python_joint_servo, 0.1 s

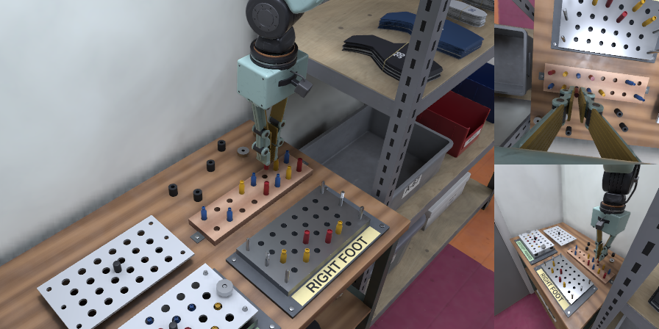R joints -29 56 81 0 43 17, 838 441 945, 1 0 -100, -20 98 0, 10. Torso joints 238. Base. Camera 153 949 1688, 61 -41 -68, -54 -84 1
arm.servo_j([-0.500, 0.973, 1.414, -0.002, 0.746, 0.304])
arm.gripper.move(0.010)
torso.move(0.238)
base.move(0.000, 0.000, 0.000)

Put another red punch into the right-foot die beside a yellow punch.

arm.servo_j([-0.513, 0.919, 1.492, -0.002, 0.729, 0.317])
arm.gripper.move(0.008)
